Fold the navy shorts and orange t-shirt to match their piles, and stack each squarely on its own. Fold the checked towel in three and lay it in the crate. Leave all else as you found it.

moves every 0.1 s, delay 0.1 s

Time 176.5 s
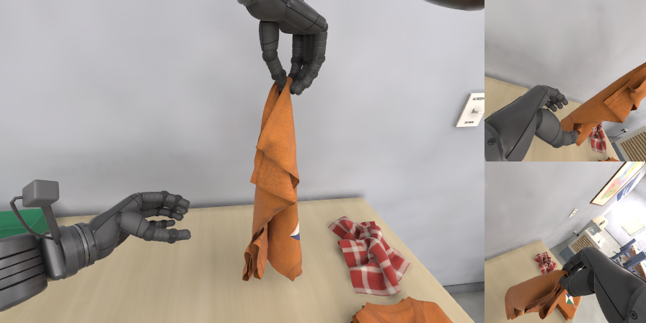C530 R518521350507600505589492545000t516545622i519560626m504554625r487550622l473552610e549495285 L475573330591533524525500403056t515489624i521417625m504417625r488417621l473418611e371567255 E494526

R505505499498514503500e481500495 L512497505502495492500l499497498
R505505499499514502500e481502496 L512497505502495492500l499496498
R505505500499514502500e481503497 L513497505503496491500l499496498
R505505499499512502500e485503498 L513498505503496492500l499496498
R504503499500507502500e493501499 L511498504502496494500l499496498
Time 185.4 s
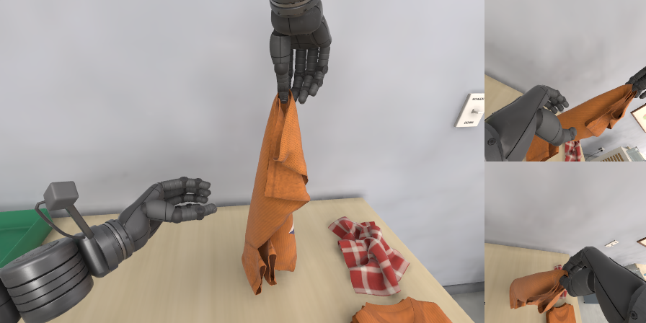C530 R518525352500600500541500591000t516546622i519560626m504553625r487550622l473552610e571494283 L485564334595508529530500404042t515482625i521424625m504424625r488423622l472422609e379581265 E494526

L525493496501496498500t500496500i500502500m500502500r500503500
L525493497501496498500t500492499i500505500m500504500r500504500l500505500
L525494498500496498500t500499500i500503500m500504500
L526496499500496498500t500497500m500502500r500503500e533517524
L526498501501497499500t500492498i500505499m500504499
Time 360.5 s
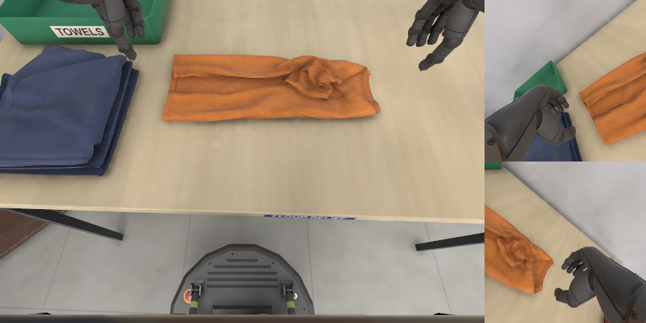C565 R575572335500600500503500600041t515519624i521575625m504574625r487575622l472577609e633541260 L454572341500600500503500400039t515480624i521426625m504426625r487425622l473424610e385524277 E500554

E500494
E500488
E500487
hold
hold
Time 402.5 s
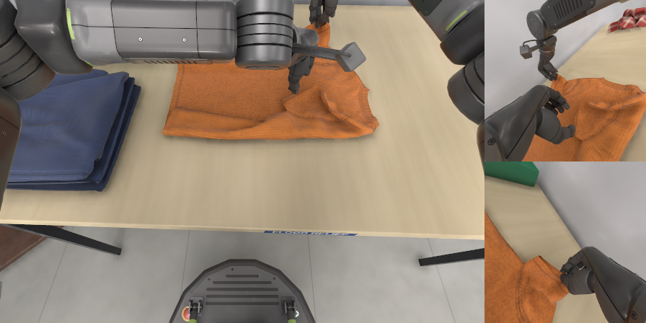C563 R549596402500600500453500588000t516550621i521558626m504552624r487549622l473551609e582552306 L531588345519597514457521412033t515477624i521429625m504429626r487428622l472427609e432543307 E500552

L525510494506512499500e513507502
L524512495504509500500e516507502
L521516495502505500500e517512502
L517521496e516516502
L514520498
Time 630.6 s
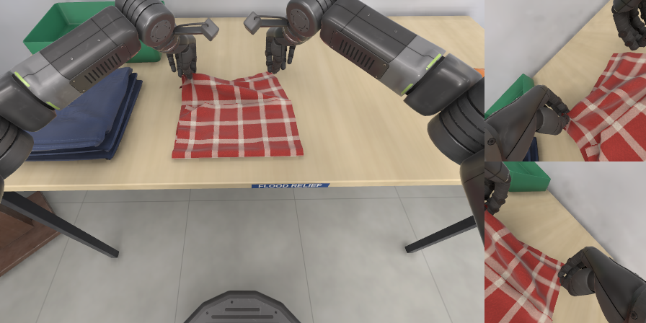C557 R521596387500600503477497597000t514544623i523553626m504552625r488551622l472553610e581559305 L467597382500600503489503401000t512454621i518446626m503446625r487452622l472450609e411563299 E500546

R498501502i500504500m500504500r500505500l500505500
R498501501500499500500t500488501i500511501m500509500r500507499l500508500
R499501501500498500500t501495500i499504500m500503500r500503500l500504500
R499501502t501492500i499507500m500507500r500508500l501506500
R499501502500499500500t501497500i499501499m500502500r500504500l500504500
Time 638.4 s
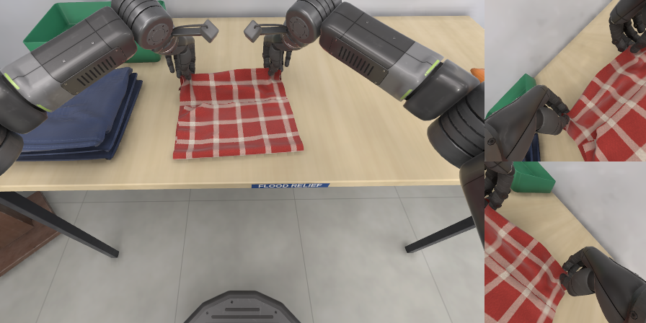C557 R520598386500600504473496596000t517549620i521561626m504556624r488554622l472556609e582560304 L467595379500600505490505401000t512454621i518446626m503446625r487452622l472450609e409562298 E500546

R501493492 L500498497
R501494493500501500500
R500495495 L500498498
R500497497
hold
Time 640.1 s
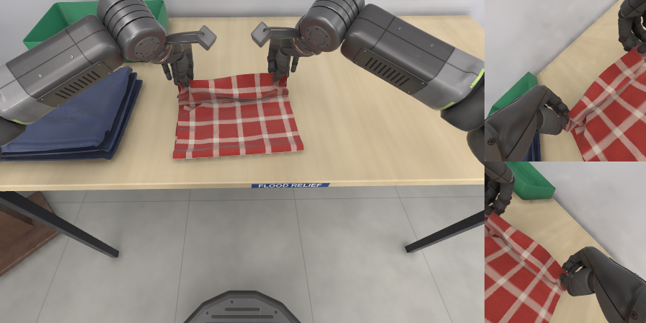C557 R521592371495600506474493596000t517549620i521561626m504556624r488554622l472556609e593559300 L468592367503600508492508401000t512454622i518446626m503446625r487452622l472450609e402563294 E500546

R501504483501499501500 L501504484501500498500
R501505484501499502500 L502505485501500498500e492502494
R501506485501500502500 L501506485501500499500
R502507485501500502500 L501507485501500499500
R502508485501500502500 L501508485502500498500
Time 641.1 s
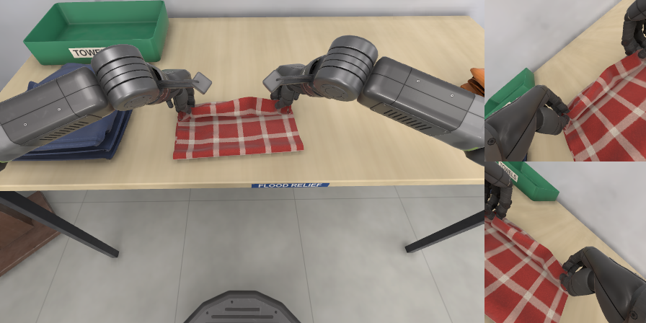C557 R522600356489599511473487595000t517549620i521561626m504556624r488554622l472556609e604567292 L470600353509599513492513401000t512454622i518446626m503446625r487452622l472450609e394569287 E500546

R501506493e503500497 L501505493
R500504495 L500504495
R500501497 L500502497
R500500498
hold
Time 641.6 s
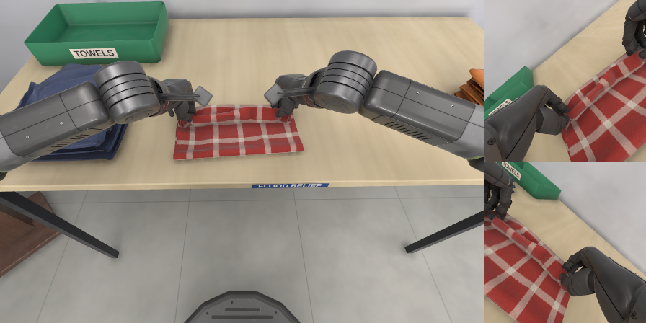C557 R523603354489599510473487595000t517549620i521561626m504556624r488554622l472556609e606568291 L470603351509599513492514401000t512454622i518446626m503446625r487452622l472450609e393571285 E500546

hold
R501500498 L500499498500500499500
R502501497499500501500 L500501497499500499500
R503502496498500502500 L499502496498500498500
R503502497498500502500 L499502496498500498500
R503502496498500501500 L499502496498500498500
R502502497498500501500 L499502496498500498500
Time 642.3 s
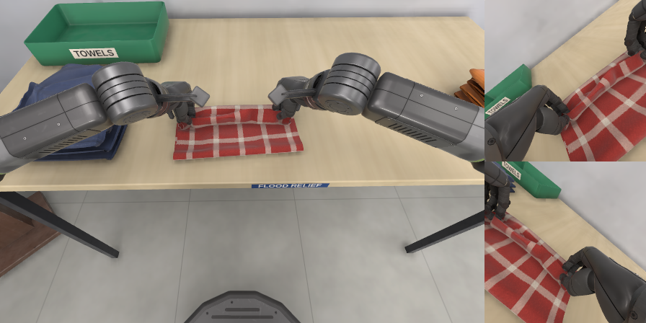C557 R524605353487599508473488596000t517549620i521561626m504556624r488554622l472556609e607569290 L470604350511599511492512401000t512454622i518446626m503446625r487452622l472450609e392571284 E500546

R503501499496501503500t500511495i499485495m500496499r500501500l500501500 L498500495497500496500t506485493i502514494m501506497r500498500l500498500
R503500501494501505500t499496501i500493498m500501500r500505500l500505500 L498498493496500495500t504498500i502505498m501501500r500494500l500495500
R503499500494500503500t498486504i500499500m500504501r500507500l500506500 L499498494495500497500t503512502i502495499m501495500r500492499l500490500
R502499498494499500500t498484504l501505500 L500499496493500499500t502510503i500497500m501498500r500493500l500494500
R501498498494499498500t498481503i500504500m500507501r500506500l501506500 L500498498493501500500t503516502i499492499m501493499r500492500l500493500
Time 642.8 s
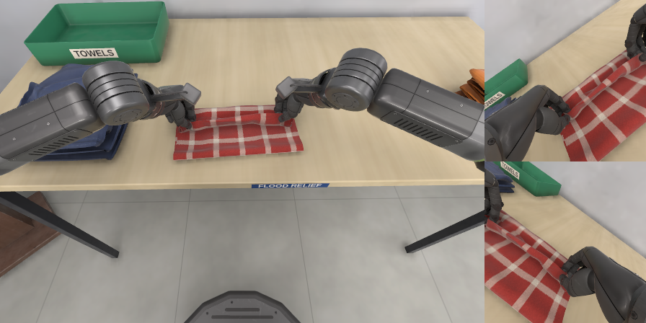C557 R525606353482598500474495597000t517545622i521559625m504557624r488558622l472560609e608569289 L469605347517598504493506400000t513456622i521445626m504444626r487447622l472446609e390572282 E500546

R500498498493499498500t499493501i500502500m500503501r500502500l500503500 L500498497493501500500t501507501i500496500m500497500l500495500
R500498497493499498500t500494500i500506500m500506500r500506500l500506500 L499498497493501501500t500508500i500492500m500493500r500491500l501492500
R501498496493498498500t500500499i500502500m500502500r500502500l500502500 L499498496493501501500t499501500i500498501m500498500r500496500l500495500
R501498495493498498500t500495500i500507500m500506500r500506500l500506500 L500498495493502501500t499506500i500493500m500493500r500492500l500492500
R501498494494499498500t500498500i500502500m500502500r500502500l500502500 L500498494493502501500t500502500i500498500m500498500r500498500l500497500
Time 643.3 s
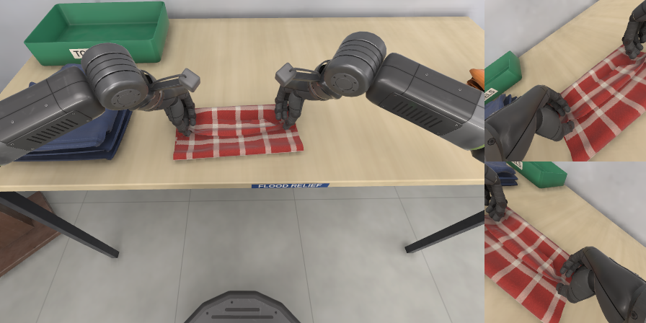C557 R526605351485598488472508596021t515529624i521564625m504565625r488565622l473567610e606567291 L469605346517598491491492401019t515471624i521436625m504436625r487436622l473435609e392570284 E500546

R501497493495499499500t500496500i500504500m500504500r500504500l500505500 L500498493494501501500t500505500i500495500m500495500r500495500l500494500
R501498491495499499500i500502500 L501498491495500500500
R501498489496500499500t500498500 L502498489497501500500l500497500
R501498488497500499500 L501498488498501500500
R501498487 L501499487497500500500
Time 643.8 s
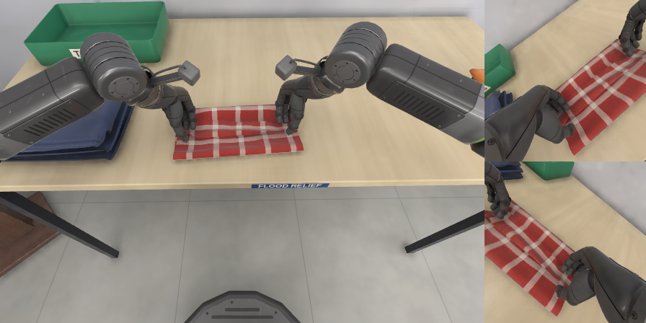C557 R526605347488597478471518594029t515525624i521569625m504569625r488569622l473572610e605565292 L469604341516597481489483402029t515475624i521431625m504431625r487431622l472428609e393569285 E500546

R501499487498499499500 L501499487
R501499486 L501498487e497496499
R501498487e506497497 L501498487
R501497486 L501497486
R501496486 L501496486
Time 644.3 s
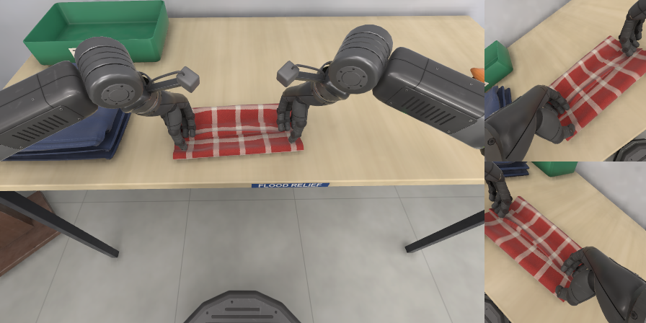C557 R527604340490596475471521593030t515524624i521569625m504569625r488569622l473572610e608564290 L470604335516596479489480403030t515476624i521431625m504431625r487430622l472428609e391568284 E500546

R501496487 L501496487
R502496490 L501496489
R501497494
hold
hold
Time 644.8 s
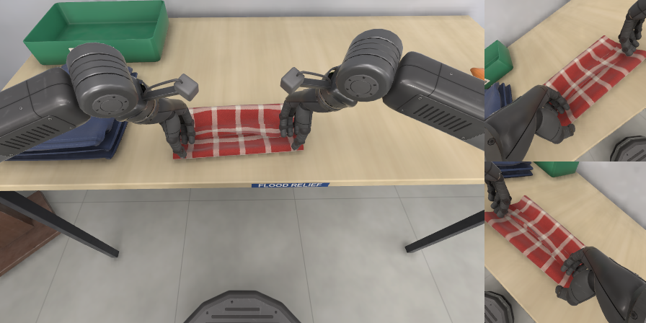C557 R527603335490596476470521593030t515524624i521569625m504569625r488569622l473572610e610564289 L470602329516596479489480403030t515476624i521431625m504431625r487430622l472428609e389567283 E500546

hold
R500493500i500501500m500501500r500501500 L500493500m500499500
R499486502t500497500i500503500m500503500r500503500l500502500 L501486501500501501500t500502500i500498500m500498500r500498500l500498500
R498481506504501499500 L501481506503500502500t500503500m500497500r500497500
R497480510507501497500l500502500 L502480511506500504500i500498500m500498500l500498500
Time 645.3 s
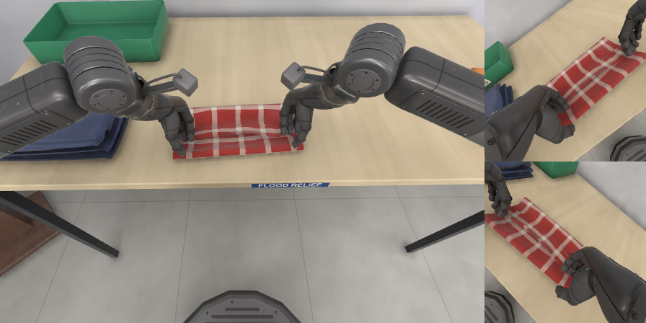C557 R527600335489596475470521593031t515524624i521570625m504570625r488570622l473572610e610563289 L471600330515596478488480403031t515476624i521430626m504430625r487430622l472428609e390566284 E500546

R492483514510501496500t500497500i500503500m500503500r500503500l500504500 L503483516509500506500t500504500i500496500m500496500r500496500l500496500
R488488518513502495500l500503500 L505488520512500507500t500502500i500497500m500498500r500498500l500497500
R487492521514502494500t500495500i500505500m500505500r500505500l500505500 L505493525513499508500t500505500i500495500m500495500r500495500l500495500
R489494523513502495500t500498500i500502500m500502500r500502500l500502500 L505495527513500507500t500502500i500498500m500498500r500498500l500498500
R494497526510501496500t500497500i500503500m500503500r500503500l500503500e487496509 L504498528509500505500t501503500i500497500m500497500r500497500l500497500
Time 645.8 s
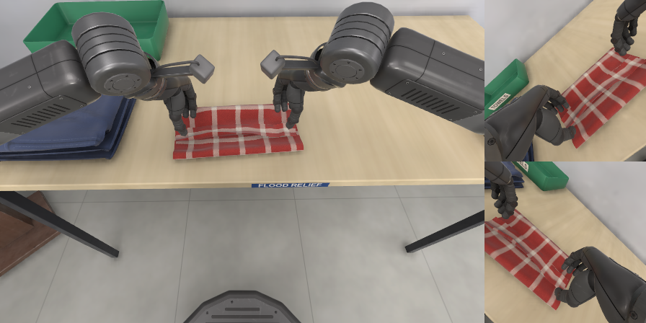C557 R523593344496600494474505596040t515520624i521575626m504575625r488575622l472577610e604559294 L472593340505600495490495401040t514480624i521426626m504426625r487425622l472423609e395562289 E500546

R498500528i500501500m500501500e489497507 L501500528505500503500
R499501526502500500500 L500501527
R500503522 L500502523t500501500
R500502517501500500500 L500502516
R500500512 L500501511
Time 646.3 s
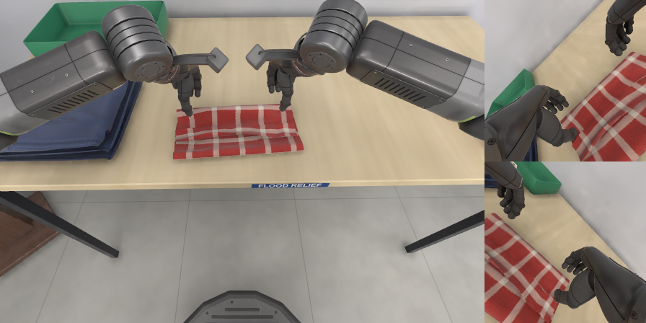C557 R521594358500600503475497597045t514517624i521577626m504577625r488578622l472580610e598559298 L472593355499600503490503401045t515483624i521423626m504423625r487422622l472420609e401563293 E500546

R500499505 L500500505
hold
hold
hold
R498503503499500500500t501501500i500499500r500498500l500499500 L499503502499500500500t500499500i500501500r500502500l500502500e501498501
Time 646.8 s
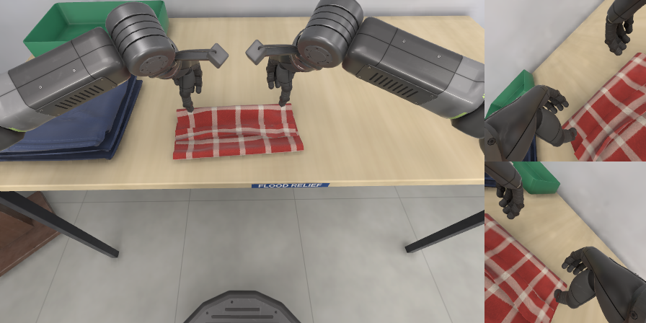C557 R521594362500600504475496597045t514517624i521577626m504577625r488578622l472580610e596559298 L472594358499600504490504401046t515483624i521423626m504423625r487422622l472420609e402563294 E500546

R497508506498500500500t501506500i500497500m500498500r500497500l500496500 L499507505498500500500t500495500i500503500m500501500r500503500l500503500
R496511507498499500500t500502500r500498500l500500499 L499510507498499499500t500498500m500502500r500502500l500501500
R497511506498499500500t500504500r500496500l500496500 L500510506498499499500t500496500r500504500l500504500
R497511504498500500500t501512498i500493499m500496499l500497500 L499510504498500500500t501487498i500507499m500504499
R498512503497500500500t500503500i500496500m500495500r500496500l500495500 L499511503497500500500t500496500i500504500m500504500r500504500l500504500
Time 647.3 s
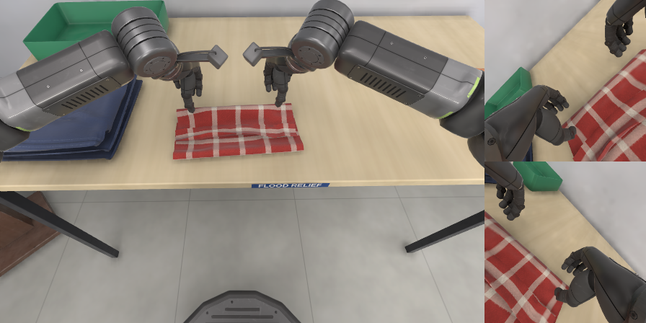C557 R520598365500600501474499597040t515520624i521574626m504575625r488575622l472578609e594560299 L472598360500600501491501400041t515480624i521425626m504424625r487425622l472423609e403564294 E500546

R499512502t500504500i500496500m500498500 L500511502t500501500i500501500m500502500
R499513501498500500500t499496501i500500501m500499500 L501511501498500500500t500499500i500502500m500502500
R500513500m500499500 L500512499t499502500i500501500
R500512499i500501500 L500512499t500498500i500502500m500501500
R500509499 L500509499t499502500i500499500m500502500
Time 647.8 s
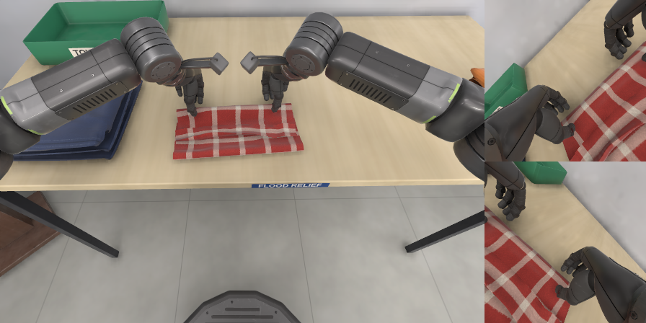C557 R519606366500600496474504597032t515524624i521570626m504571625r488571622l472573609e592564300 L472605361500600496491496400030t515475624i521430625m504428625r487429622l472427609e404567294 E500546

R500506499 L500505499i500499500
R500504499 L500503499
R500503499 L500503499
hold
hold
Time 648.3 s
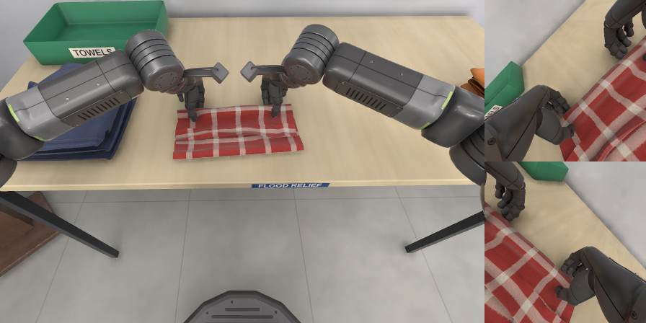C557 R519609366500600497474503597032t515523624i521570625m504571625r488571622l472573609e591566300 L472608362500600497491497400032t515476624i521430625m504430625r487429622l472427609e404568294 E500546

hold
hold
R501501498501500500500t500501500i500499500r500495500l500495500e501498500 L500500499501500500500m500499500r500504500l501504500
R501501498502500500500t501507499i500496499m500498500r500494500l500494500 L500501498502500500500t501495499i500503499m500501500r500506500l501506500
R501501497t501516496i500491498m500496499 L500501497t501485497i500508498m500504499
Rt502518496i500491498m500495499r500497500l500497500 Lt502482496i500509498l500503500
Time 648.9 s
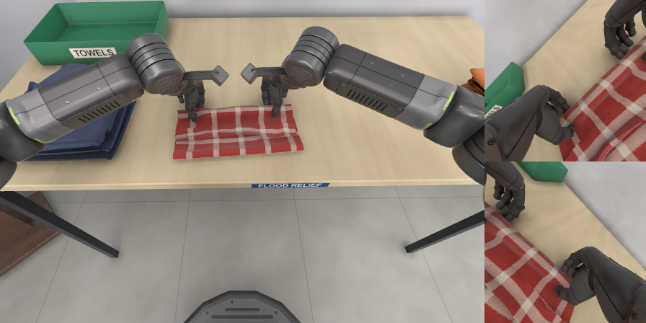C557 R519609366500600498474502597029t515525624i521568625m504570625r488567622l472568609e592565300 L472609362500600498491498400030t515475624i521431625m504430625r487433622l473431609e404569294 E500546

Rt500498501i500501501m500499500 L500500499t502477493i499511497m500506498l500502500
R500500498t499496503i500500502m500496501r500498500l500498500 L500499498t502479492i499511497m500507498r500502500l500503500
Ri500499501r500498500 Li500510498m500507499r500503500l500504500
Rt499499501i500496500m500496500r500496500l500496500 Lm500506499r500504500
R501501497m500499499r500495500l500495500 L501498498t502488495i500511497m500505499r500504500l500503500
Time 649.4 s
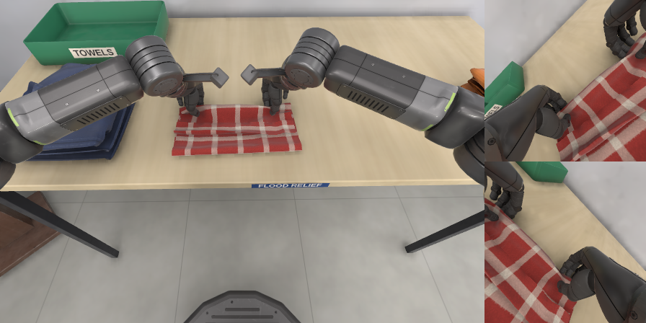C557 R519609365500600498474501597015t515534624i521563626m504564626r488563622l472566609e592565299 L472609361500600498491498400001t516455619i521440623m504438623r487437622l473436609e403569293 E500546

Rt501511496i500492497m500496498r500495500l500494500 L501499498t502486494i499512496m500506499r500504500l500504500
R501501497t503521492i499487496m500493498r500496500 L501499498i499513496r500504500
R500501497t503526488i499485494m500492497 L500499498t501485494m500506499l500503500
Rt502521490 L500499498t502484493i500514495m500507498r500503500l500502500
R500500497t502520490m500493497r500499500 L500499497i499515495l500502500
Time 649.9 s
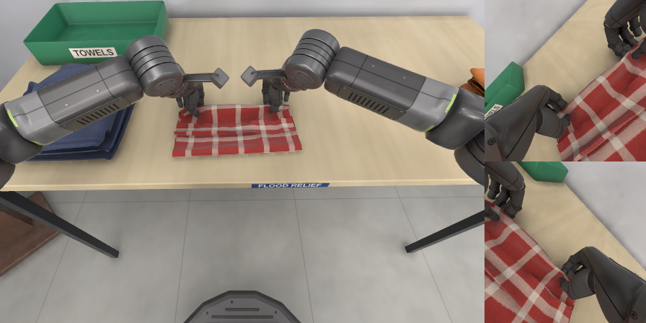C557 R519609365500600498474502597002t516542621i521558624m504560624r488557622l472559609e593565299 L472609360500600498491498400000t517455620i521440625m504440624r487442622l472440609e403569293 E500546

Rt502520491l500499500 Lt502483492m501508497r500502500l500502500
R501500498i500486495r500499500 L500500498i499516494r500502500
Rr500499500 Ll500502500
Rt502520490i499485495m501494498r500498500l501499500 Lt502482491i500517494
Lm500508497
Rm501493498l500499500 Lr500501500
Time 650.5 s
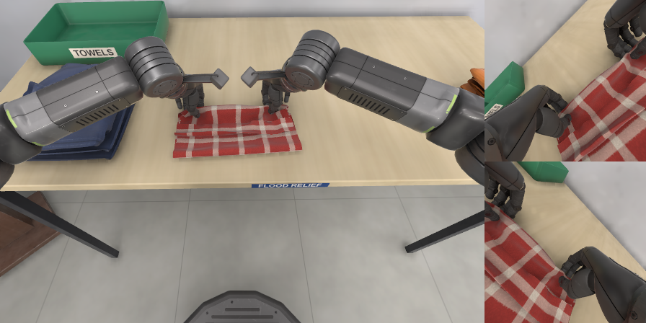C557 R519609364500600499474501597001t517543621i520559625m504559624r488555622l473558609e593565299 L472609360500600499491499400000t517456621i521440625m504441625r487445622l472444609e403569293 E500546

Rt502521490i499484494l500499500 Lt502481491
Lr500502500l500501500
Rr500499500l500499500 Lt502480491i499517494m501508497
Rm500493498
Ri500483494 Lm500509496
R501500499t502522490 L501500499t502479490i498518493m500510496l500501500
R501496498t502522489r500499500l500499500 L501495498r500501499
R501490497t502523489m500492497 L500490497
R501482497501500500500i499482493r500498500l500498500 L500482497501500500500i500519493r500502500
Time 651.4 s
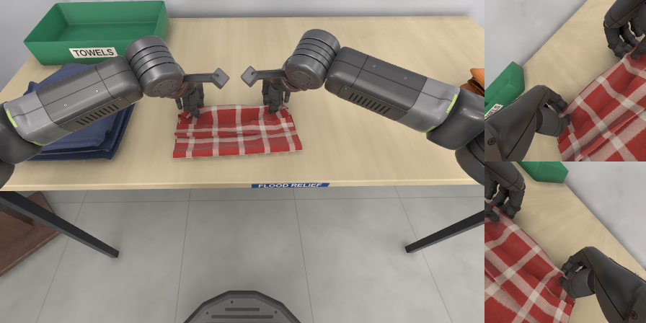C557 R519608364500600498474502597001t517542622i521558625m504558625r488554622l472556609e593565299 L472608359500600498491498400000t516456621i519440626m504442626r487447622l472445609e403568293 E500546

R500475496502500500500t502524488 L500476496502500500500l500501500e499487502
R500473496502500500500 L500473496502500500500
R500473496502500500500 L500473497502500500500m501510496
R500474495502500500500 L500475497502500501500
R500474495503501500500 L500474497503501501500t502478489i500519492
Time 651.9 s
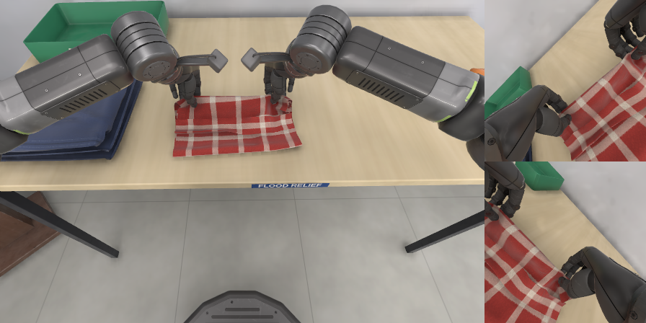C557 R519598363500600501474499597001t516542622i521558625m503558625r488552622l472554609e594561299 L472597358500600501491501400000t516456621i519441626m504442626r487448622l472446609e402563294 E500546

R501474495503501500500e502486500 L500473497503501500500
R501474496503501500500 L500474497503501500500
R501474497502501500500m501492496 L500474497503501500500
R501474497503501500500 L500474498503501500500
R501474498503501500500 L500475500503501500500
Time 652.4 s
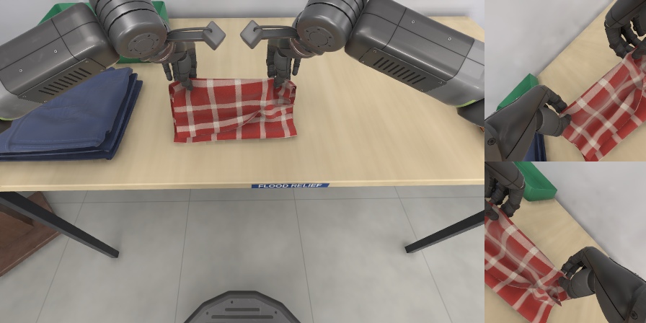C557 R519585361500600506476494597001t516542622i521558626m503558625r488552622l472554609e595554299 L472584357500600506489506401000t516456621i519441626m505442626r487448622l472446609e401558294 E500546

R501473498504501500500 L501474500504501500500
R500474498504501500500 L501474501504501501500e500487501
R500474498504502500500 L501474501504502501500
R500474498503502501500 L500475501503502500500
R501474499503501500500 L500474501503501500500
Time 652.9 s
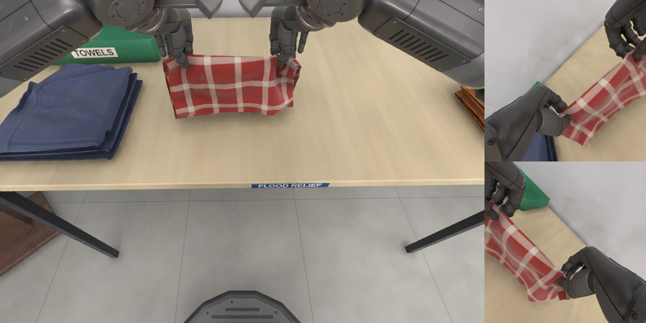C557 R520570361500599513479487597001t517542622i521558626m504558625r488552622l472554609e595547300 L472570358499599513487513402000t516456621i519441626m505442626r487448622l472446609e402551295 E500546

R500474499504501500500e498486500 L500474501504501500500
R500474498504501500500e499485499 L500475501504501500500
R500474498504502500500 L500474502504501500500
R500474499504502500500 L500474502504502500500
R500476500504501500500 L500477501504502500500
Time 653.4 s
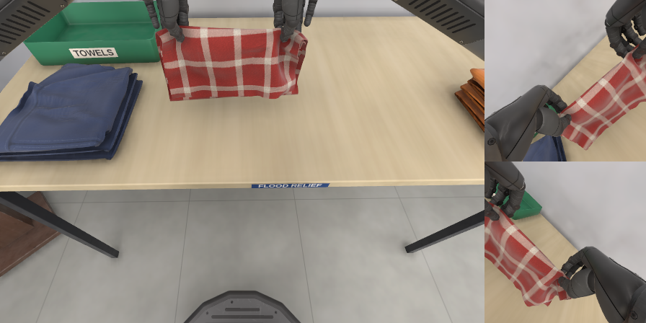C557 R520558361500598519481481596001t516542622i521558626m504558625r488552622l472554609e594542299 L472558360500598519485519403000t516456621i519441626m505442626r487448622l472446609e403546295 E500546

R501480499503501500500 L500480501503501500500
R501485499502501500500 L501485501502501500500
R500489499502501500500 L501489500
R500493499 L500494500501500500500
hold
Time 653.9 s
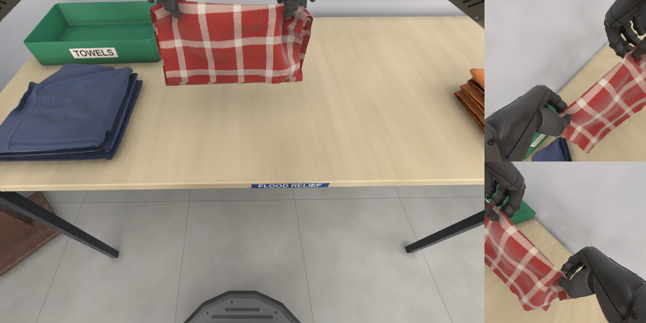C557 R520549361500597524483476596001t516542622i521558626m504558625r488552622l472554609e593538299 L472549361500597524483523404000t516456621i519441626m505442626r487448622l472446609e404543295 E500546

hold
hold
hold
hold
hold
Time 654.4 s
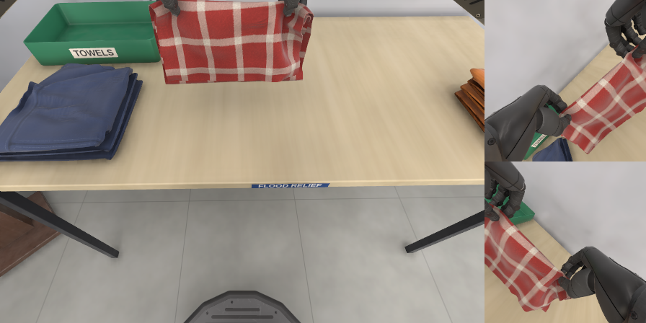C557 R520548361500597524483476596001t516542622i521558626m504558625r488552622l472554609e593537299 L472548361500597524483524404000t516456621i519441626m505442626r487448622l472446609e404543295 E500546

hold
hold
hold
hold
hold
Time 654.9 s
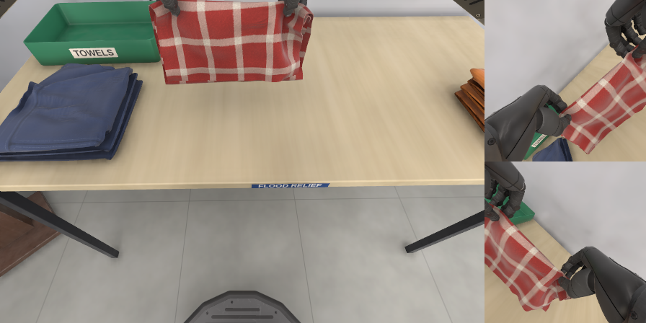C557 R520548361500597524483476596001t516542622i521558626m504558625r488552622l472554609e593537299 L472548361500597524483524404000t516456621i519441626m505442626r487448622l472446609e404543295 E500546

hold
hold
hold
hold
hold
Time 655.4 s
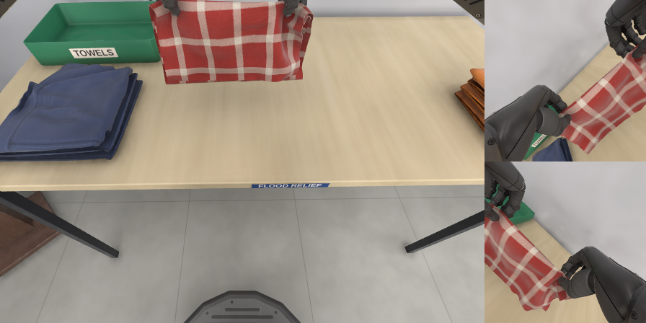C557 R520548361500597524483476596001t516542622i521558626m504558625r488552622l472554609e593537299 L472548361500597524483524404000t516456621i519441626m505442626r487448622l472446609e404543295 E500546

hold
B501501500
B505506501
B511513503
L498500500 B518521504
B524529505
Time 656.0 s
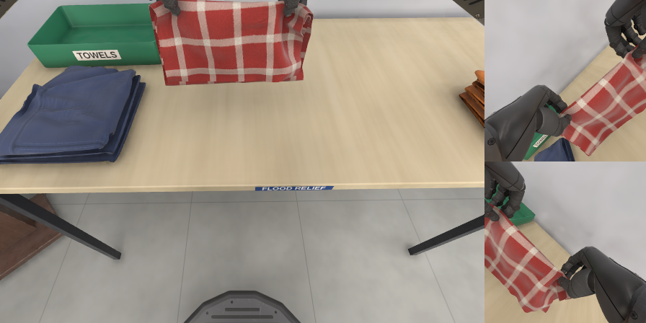C556 R520548362500597525483476595001t516542622i521558626m504558625r488552622l472554609e593538299 L472548362500597524483524404000t516456621i519441626m505442626r487448622l472446609e404543296 E500546

B529535506
B533541508
B536545509
B540549509
B543552509
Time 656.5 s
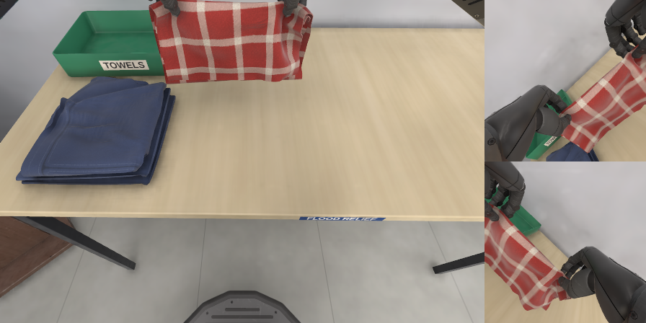C557 R520548361500597524483476596001t517542622i521558626m504558625r488552622l472554609e595538297 L472548361500597524483524404000t516456621i519441626m505442626r487448622l472446609e406543294 E500546

B545554510
B545555511
B545555510
B544553510
B542550509
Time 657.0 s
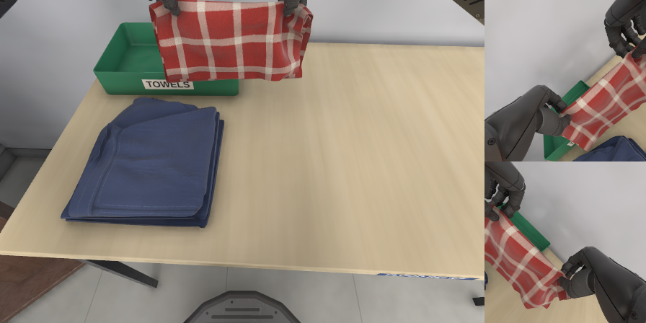C557 R520548361500597524483476596001t517542622i521558626m504558625r488552622l472554609e596537296 L472548361500597524483524404000t516456621i519441626m505442626r487448622l472446609e407543293 E500546

B538547509
B535542508
B531537507
B526531506
B520525504
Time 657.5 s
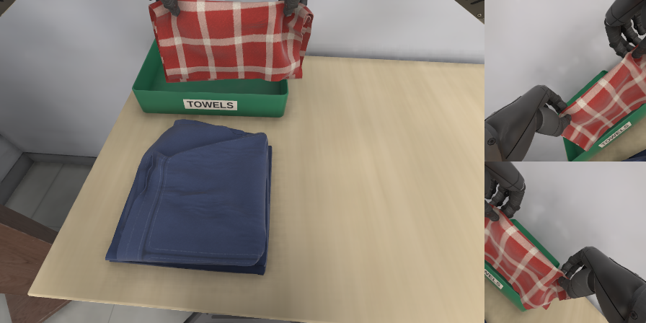C557 R520548361500597524483476596001t517543622i521558626m504558625r488552622l472554609e593537299 L472548361500597524483524404000t516456621i519441626m505442626r487448622l472446609e404542295 E500546

B514517503
B508510502
hold
hold
hold
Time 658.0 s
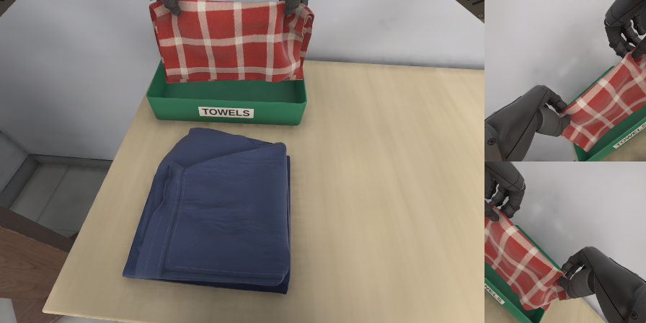C557 R520548361500597524483476596001t517543622i521558626m504558625r488552622l472554609e593537299 L473548361500597524483524404000t516456621i519441626m505442626r487448622l472446609e404542295 E500546

hold
hold
hold
hold
hold
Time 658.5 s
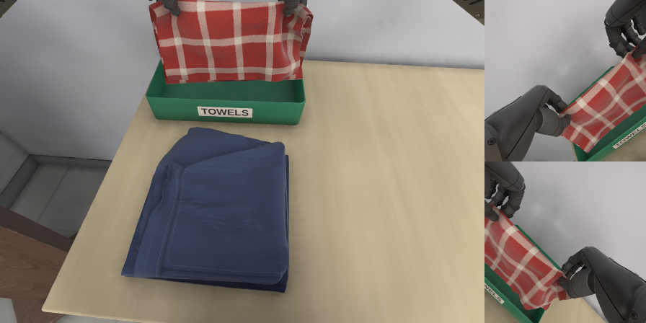C557 R520549361500597524483476596001t517543622i521558626m504558625r488552622l472554609e593537299 L472549361500597524483524404000t516456621i519441626m505442626r487448622l472446609e404543295 E500546

hold
L500499499
hold
hold
hold
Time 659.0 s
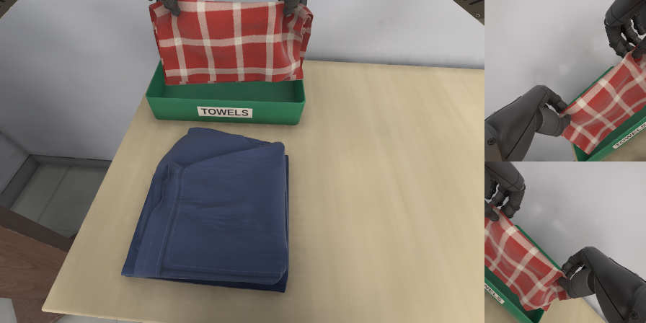C557 R520548361500597524483476596001t517543622i521558626m504558625r488552622l472554609e593537299 L472549361500597524483524404000t516456621i519441626m505442626r487448622l472446609e404543295 E500546

R500499499
hold
hold
hold
hold
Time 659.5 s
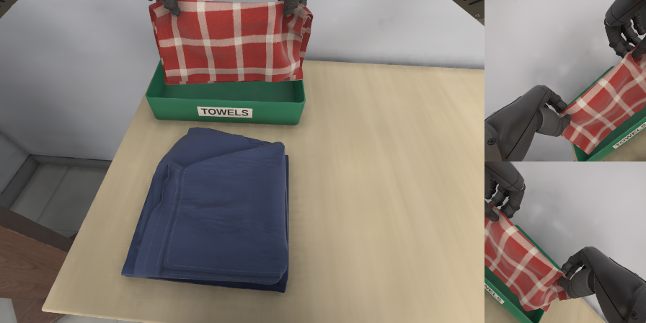C557 R520548361500597524483476596001t517543622i521558626m504558625r488552622l472554609e593537299 L472549361500597524483524404000t516456621i519441626m505442626r487448622l472446609e404543295 E500546

hold
hold
hold
hold
hold
hold
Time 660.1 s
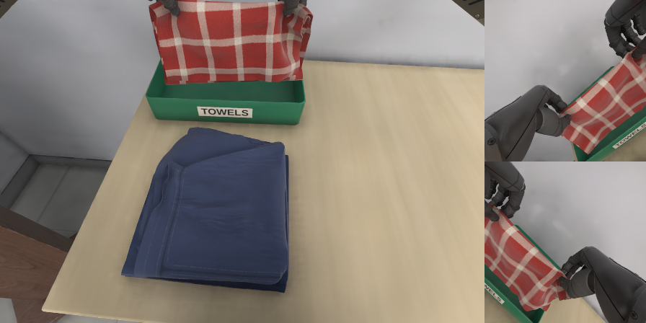C557 R520549361500597524483476596001t517543622i521558626m504558625r488552622l472554609e593537299 L472549361500597524483524404000t516456621i519441626m505442626r487448622l472446609e404543295 E500546

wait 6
R499499502 L499499502
R497499505500501500500 L497499506
R494500509 L494500510500501500500
R492501511499501500500 L492500513499502500500
R492503512499502500500 L492501514
